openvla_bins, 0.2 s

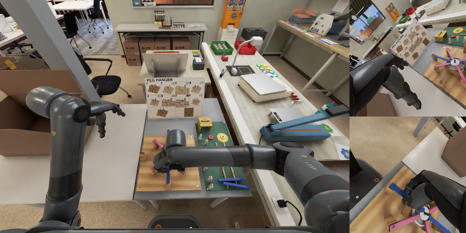R -34 252 631, 30 61 73, -95 28 16, 8, tips 17 35 123, 25 60 124, 6 59 125, -13 42 57. L -254 28 531, -1 67 74, -33 70 -63, 96, tips 17 13 122, 29 -106 123, 6 -107 125, -18 -107 121. Base. Head 0 49. Camera 759, 0 -66 -75

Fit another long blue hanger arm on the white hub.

128 130 130 128 128 128 0 128 128 128 128 128 128 128 128 128 128 128 128 128 128 128 128 128 128 255 128 128 128 128 128 128 128 128 128 128 128 128 128 128 128 128 128
